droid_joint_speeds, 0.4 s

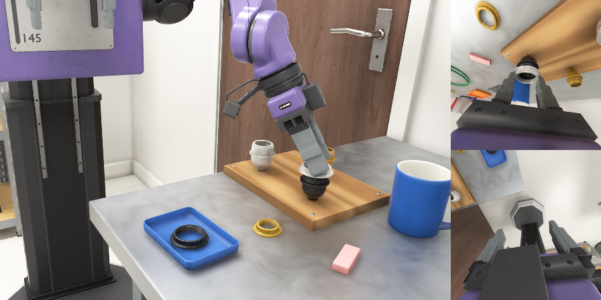R joints 138 25 74 110 102 100 -134, 357 -24 278, 0 0 -100, 0 -100 0, 94. L joints 139 3 8 100 -53 -39 111, 590 287 89, 36 37 -86, -72 69 -1, 44. Torso joints 671. Camera 1071 -160 338, -81 47 -35, 48 87 4

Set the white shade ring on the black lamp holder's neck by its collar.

[0.00, 0.01, 0.00, 0.01, 0.00, -0.01, 0.01, 0.00, 0.09, 0.59, 0.06, 0.22, -0.72, 0.47, -1.07, 0.68, 0.003]
